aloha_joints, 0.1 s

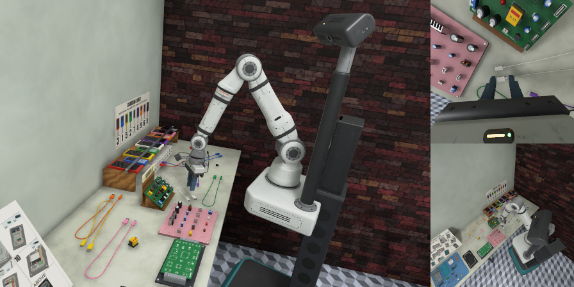R joints -29 31 129 8 15 -34, 423 210 868, 6 7 -100, 82 -57 1, 28. Torso joints 532. Base. Camera -156 1207 1549, 40 -84 -37, -87 -47 12
[-0.505, 0.542, 2.251, 0.137, 0.266, -0.594, 0.25, 0.532, 0.000, 0.000, 0.000]

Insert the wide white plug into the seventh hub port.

[-0.476, 0.534, 2.271, 0.337, 0.255, -1.078, 0.25, 0.532, 0.000, 0.000, 0.000]
